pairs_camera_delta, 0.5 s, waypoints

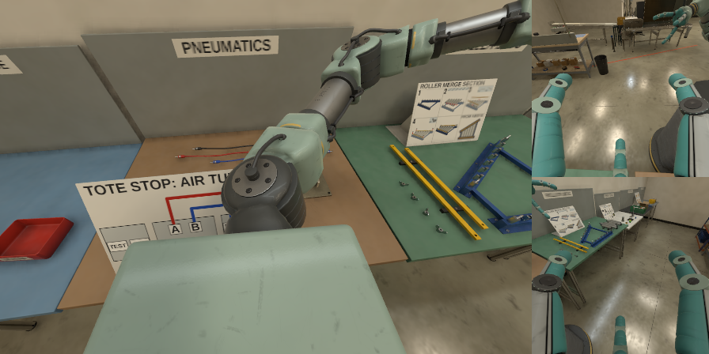R 325 397 -172, 79 -16 59, 36 90 -25, 142, tips 0 -82 147, 71 41 147, -71 41 147. L 480 -20 168, 18 93 -34, -86 -2 -51, 142, tips 0 82 147, 70 -41 147, -70 -41 147. Base. Head 85 49. Camera 578, 0 -66 -76

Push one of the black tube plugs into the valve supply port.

R: position x=+0 y=+0 z=+0 rotation rx=+0.0 ry=+0.0 rz=+0.0 | L: position x=+0 y=+0 z=+0 rotation rx=+0.0 ry=+0.0 rz=+0.0 grip=-52 thumb thumb_x=+0 thumb_y=-25 thumb_z=+6 index index_x=-29 index_y=+17 index_z=+6 middle middle_x=+29 middle_y=+17 middle_z=+6
